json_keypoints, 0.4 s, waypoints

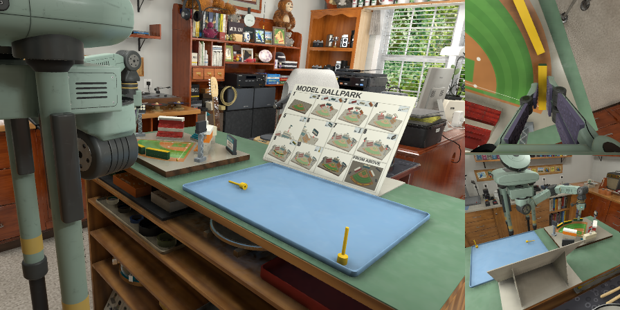R 509 432 72, 0 0 -100, -90 43 0, 13. Base. Camera -66 -699 349, 67 69 -27, 73 -68 5
{"arm": {"points": [508.7, 432.0, 191.5, 523.9, 424.9, 71.5, 494.0, 439.1, 71.5]}, "base": [0.0, 0.0, 0.000]}

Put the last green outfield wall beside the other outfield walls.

{"arm": {"points": [509.0, 430.9, 189.7, 521.7, 425.1, 69.7, 496.9, 436.8, 69.6]}}
